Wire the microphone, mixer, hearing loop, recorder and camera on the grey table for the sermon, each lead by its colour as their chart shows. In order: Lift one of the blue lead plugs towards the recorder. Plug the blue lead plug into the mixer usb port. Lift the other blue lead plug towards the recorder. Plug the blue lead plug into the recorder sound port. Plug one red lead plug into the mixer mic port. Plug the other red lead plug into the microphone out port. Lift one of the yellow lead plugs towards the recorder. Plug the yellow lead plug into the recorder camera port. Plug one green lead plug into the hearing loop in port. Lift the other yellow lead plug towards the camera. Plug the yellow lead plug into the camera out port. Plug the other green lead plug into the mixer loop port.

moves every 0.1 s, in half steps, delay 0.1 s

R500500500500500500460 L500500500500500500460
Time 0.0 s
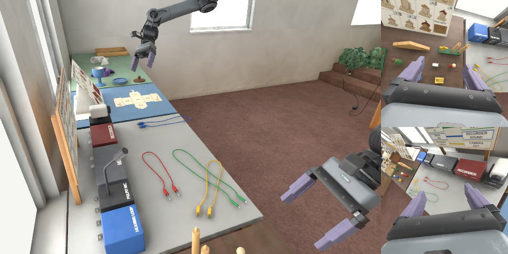C529 R441585541485564424416532544094e520513604 L554598328438578490471489595094e648526386

R502500499502504496460 L499500506505498497460
R504502499505510490460 L497498517513496494460
R508502497507520478500 L493496533527492490500
R512502497511532466460 L490498554543488482460
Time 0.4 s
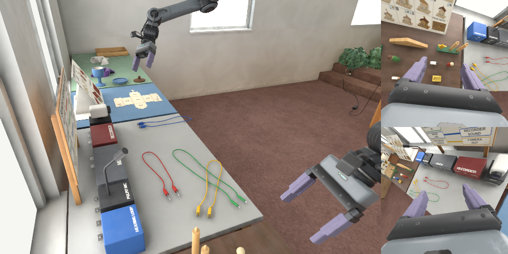C529 R441585541484565426419535548085e521513604 L554598329440580493469485594083e647525385

R518504495517544456464 L487496571555484474467
R523504495522550445500 L483492583564480470500e442480445
R524504494522554443500 L483492583564474466500e446464435
R526502492524556441500 L484492578556466461500e451456436
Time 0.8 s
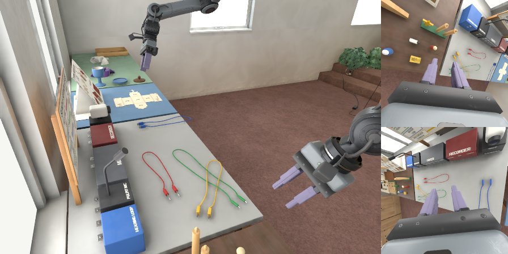C529 R445586540487578439452549573035e522514604 L551597344454587519454458578035e638523377

R532504494523556440500e459488477 L489496567544458454500e456458447
R529502493523556440500e444468479 L488498558534450449500e454464456
R527500494523556440500e439462476 L488498551524446446500e447470463
R531498492523556440500e440466467 L489500545518444443500e439476468
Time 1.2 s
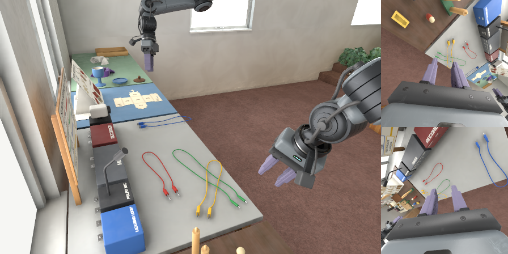C529 R452587538506590457517541590035e513512599 L548596361476589538416462537035e628515366

R531500492521558444500e451468472 L490500543514442441500e429480475
R528502489515562454500e469470489 L488498544515442442500e425482480
R528504484509568466500e498472518 L486498545513440451500e441478483
R527508480502572477500e530484545 L486498545511436462500e472474483
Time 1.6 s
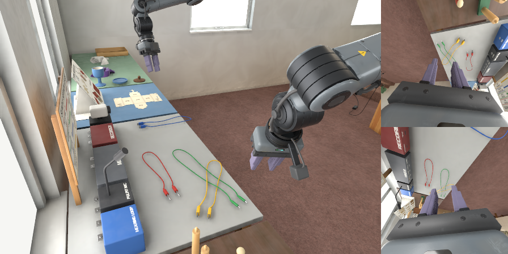C529 R458587536522590462567515573035e503505595 L545596370498590543400501493035e613510360

R527514480497576492500e557492565 L487496542509430477500e515472483
R525516479493582504500 L485496539505426492500e557476492
R524514477491584508500 L481496536499422503500
R522510479491584508500 L477496534496418512500
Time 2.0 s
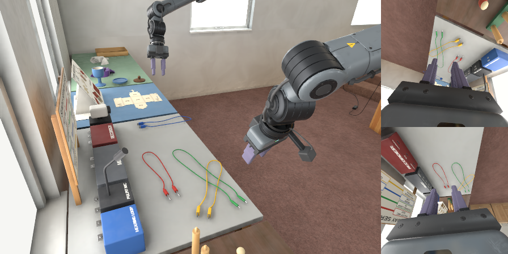C529 R464590531500588452597512523035e514502607 L541595379487589543419515444035e615505357

R524506477490584507500 L478492529494418516500
R531504478488586503500 L480490528494418516500
R535502477487586499500e550522515 L480490528492416517500
R540498477485584495500 L481490526491416515500
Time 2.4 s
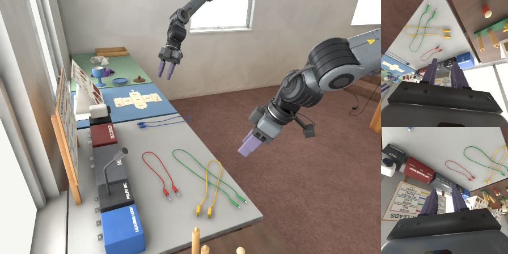C529 R470592526468584456591513460035e526500615 L537594386457588522465506406035e632500358

R541498478484578494500 L485490521493424514500
R536498481487568494500 L488492518494434513500
R527498487490550495500 L494494513495448510500
R521500491492534495500 L498496508496464505500
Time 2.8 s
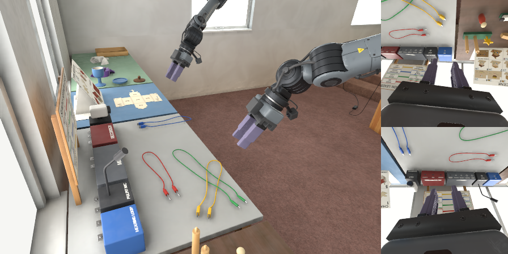C529 R478592521452582470557503418035e536509615 L534592391445583491518501402035e639506364

R509500496496520498500 L498498504497480502500
hold
hold
R500500500
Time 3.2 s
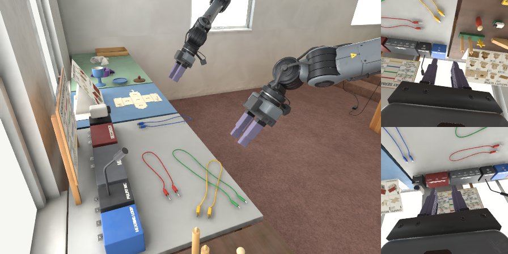C529 R480592521449582474546500411035e539513613 L534592392446582483530500405035e640511368

R500504500 L502504499
R500514500e498514501 L502514499e497510495
R500528500e497530502 L501530502e497528495
R500542500e498542501 L498542501e499542498
R500550500e502546499 L498550501e501548504
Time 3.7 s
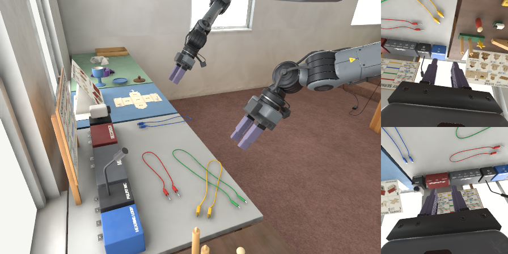C529 R480595521449582474546500411035e539516613 L534595392446582483530500405035e640514367

R502550499e503546498 L500548500e501546504
R500546500e502544499 L502546499e501542502
R498542501e500540500 L502542499e500540500
R500538500e500538500 L500538500e500538500
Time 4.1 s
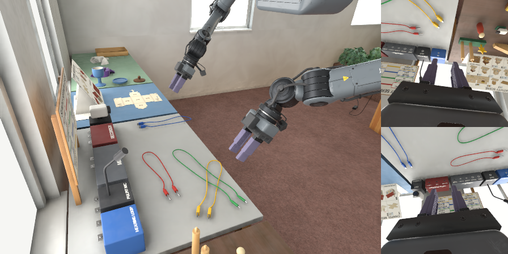C529 R480606521449582474546500411035e539526613 L534606392445582483530500405035e640524368

R500536500e500538500 L500536500e500538500
R500538500e500538500 L500538500e500538500
R500538500e498538501 L500538500e499538498
R500538500e498540501 L500538500e499540498
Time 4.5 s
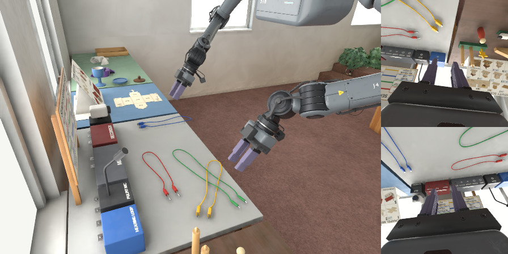C529 R480615521449582474546500411035e539535613 L534615392446582483530500405035e640533368

R500534500e499538503 L500534500e501538497
R500522500e498528504 L500524500e499528496
hold
hold
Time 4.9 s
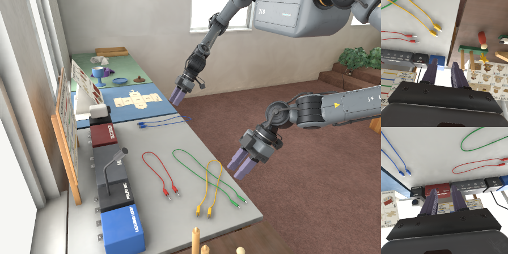C529 R480622521449582474546500411035e539543613 L534622392446582483530500405035e640541367

R500502500
hold
hold
hold
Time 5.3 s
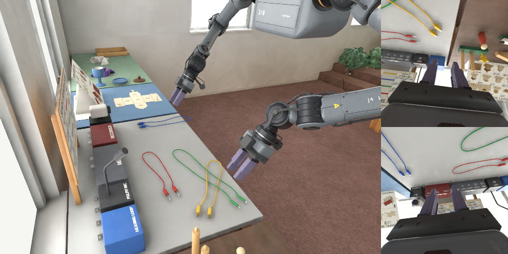C529 R480622521449582474546500411035e539543613 L534622392446582483530500405035e640541367

B503495500
B508486500
B513477499
B518469499
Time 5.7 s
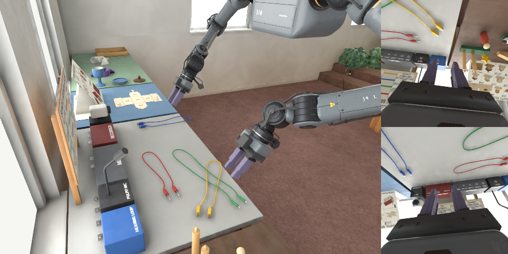C529 R477622523449582474546500411035e537543615 L531622394446582483530500405035e638541369

B522461499
B525455499
B528450499
B531446499
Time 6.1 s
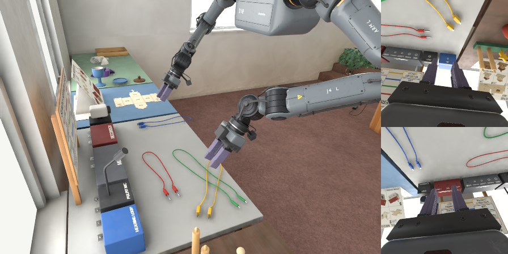C529 R464622534449582474546500411035e522543627 L517622405445582483530500404035e623541380

B533443499
B533442499
B533442499
B532444498
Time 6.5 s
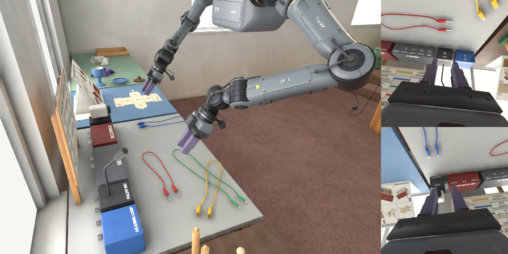C529 R438622555449582474545500411035e500543645 L491622426445582483529500404035e600541398

B530447498
B528451499
B524457499
B520464499
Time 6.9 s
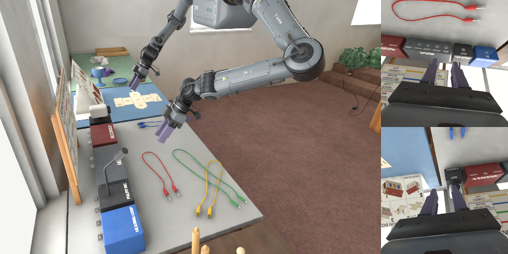C529 R420622570449582474545500411035e480543662 L472622441445582483529500404035e578541415

B516471500
B512480500
B507489500
hold
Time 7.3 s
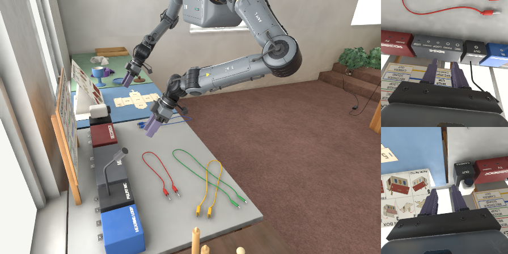C529 R407622580449582474545500411035e468543672 L459622451445582483529500404035e566541424

hold
hold
hold
hold
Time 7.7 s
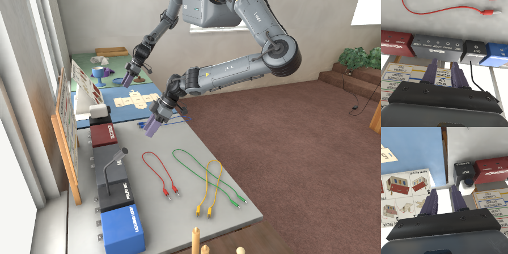C529 R407622580449582474545500411035e467543672 L460622450445582483529500404035e565541425

hold
R507510493502500496490
R515520483505500492500
R529536467507500486500
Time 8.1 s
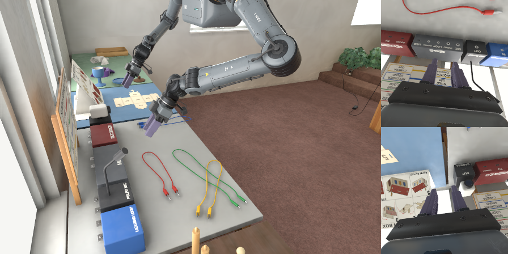C529 R408623579451583475545500411035e467544671 L459622451445582483529500404035e565541425

R538550456510500479500
R548564442513502472500
R558574436515502469500
R561578432517500467500
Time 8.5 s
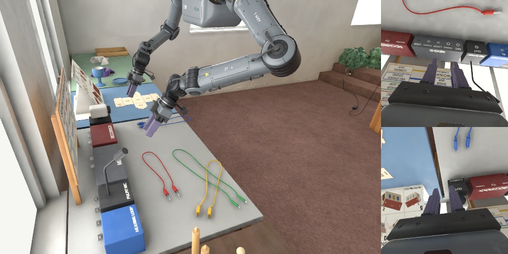C529 R417635568466592483544500410025e469558660 L459622451445582483529500404035e565541425

R560578435516500470500
R551578443514500474500
R540576455512500478500
R526568471509500485500
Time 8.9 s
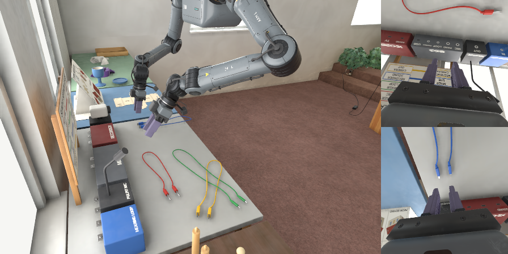C529 R429653555486599493544500410025e473574636 L459622450445582483529500404035e565541425

R515556483503500491500
R505542492
R499526498
R498512501
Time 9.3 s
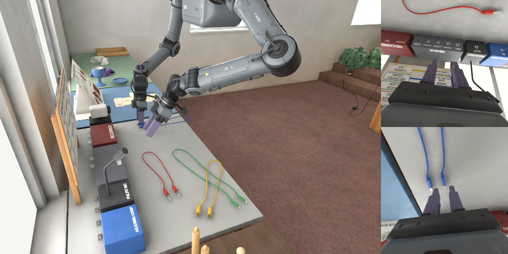C529 R432664551492600496544500410025e471576627 L459622451445582483529500404035e565541425

hold
hold
hold
R499506498
R497512499
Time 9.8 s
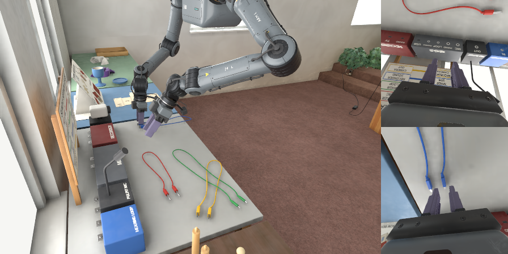C529 R432665551492600496544500410025e471576627 L459622451445582483529500404035e565541425

R497520499
R497526499500502500500
R498526497
R499524498
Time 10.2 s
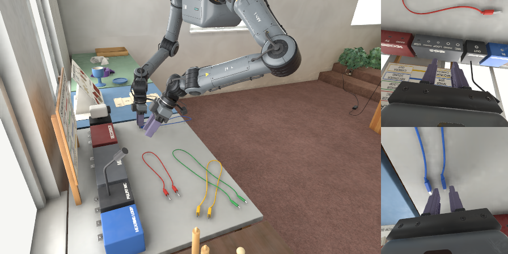C529 R431669551492600496544500410025e469576625 L459622451445582483529500404035e565541425

R500518500
R500512500
hold
hold
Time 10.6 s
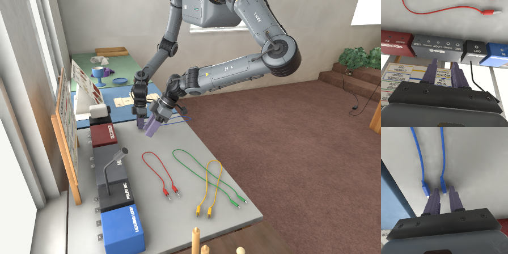C529 R431673551492600496543500410025e468576624 L459622451445582483529500404035e565541425

R498500501500500500475
hold
R500500500
hold
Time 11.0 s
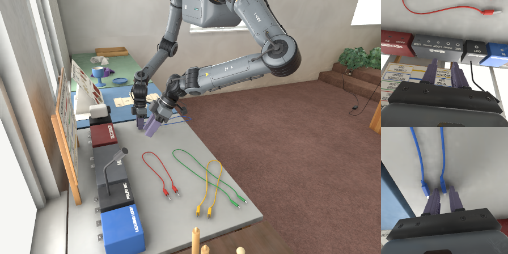C529 R431673551492600496544500410024e468576624 L459622451445582483529500404035e565541425

hold
hold
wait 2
R500488500 L495504510504502502500
R500476500e500498507 L490510525509504506500
